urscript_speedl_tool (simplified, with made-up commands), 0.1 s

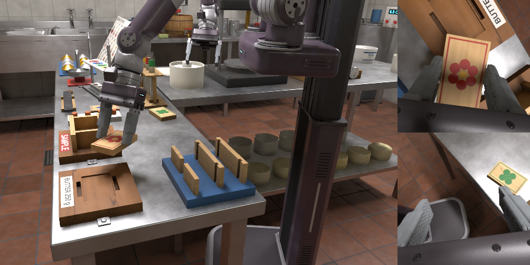R 20 227 1205, -11 73 -67, -99 -2 14, 94. L -187 317 715, -18 91 -38, -92 -2 39, 59. Base. Camera 413, 1 39 92, 100 -3 0

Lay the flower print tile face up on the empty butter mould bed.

right: speedl(in_tool([0.000, 0.000, 0.000, 0.00, 0.00, 0.00]), a=5)
right: rq_move(0)
left: speedl(in_tool([0.150, 0.003, 0.087, 0.55, 0.05, -1.18]), a=5)
left: rq_move(122)
set_base([0.000, 0.000, 0.00])
